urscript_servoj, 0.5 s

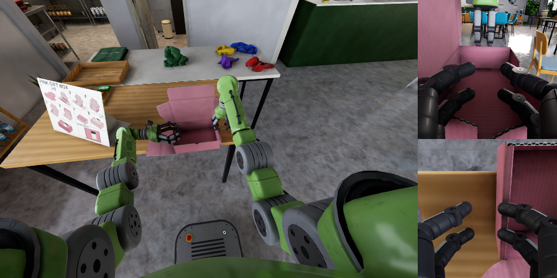R joints -5 18 66 25 54 -139 -33, 602 -144 889, 2 2 -100, -3 100 2, 30, tips 19 -25 147, 18 20 144, -18 20 144, -18 -25 146. L joints 17 25 37 15 130 -131 34, 587 98 894, 2 -100 -8, -100 -2 0, 28, tips 19 22 147, 18 -22 146, -18 -23 147, -18 22 147. Torso joints 626. Base. Camera 100 -8 1465, 59 -7 -80, -12 -99 0
servoj([-0.0912, 0.3141, 1.1510, 0.4450, 0.9488, -2.4253, -0.5760]) # right
rq_move(195) # right
set_thumb([0.019, -0.025, 0.147]) # right
set_index([0.018, 0.020, 0.144]) # right
set_middle([-0.018, 0.020, 0.144]) # right
set_ring([-0.018, -0.025, 0.146]) # right
servoj([0.2900, 0.4363, 0.6486, 0.2662, 2.2687, -2.2919, 0.5949]) # left
rq_move(198) # left
set_thumb([0.019, 0.022, 0.147]) # left
set_index([0.018, -0.022, 0.146]) # left
set_middle([-0.018, -0.023, 0.147]) # left
set_ring([-0.018, 0.022, 0.147]) # left
set_torso([0.626])
set_base([0.000, 0.000, 0.0000])

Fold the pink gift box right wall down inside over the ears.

servoj([-0.1054, 0.2997, 1.1608, 0.4745, 0.9966, -2.4616, -0.5224]) # right
rq_move(203) # right
set_thumb([0.019, -0.021, 0.147]) # right
set_index([0.018, 0.022, 0.147]) # right
set_middle([-0.018, 0.020, 0.147]) # right
set_ring([-0.018, -0.021, 0.146]) # right
servoj([0.2903, 0.4335, 0.6398, 0.2539, 2.2758, -2.2903, 0.5787]) # left
rq_move(199) # left
set_thumb([0.019, 0.022, 0.146]) # left
set_index([0.018, -0.021, 0.147]) # left
set_middle([-0.018, -0.021, 0.147]) # left
set_ring([-0.018, 0.025, 0.147]) # left
set_torso([0.625])
set_base([0.000, 0.000, 0.0001])
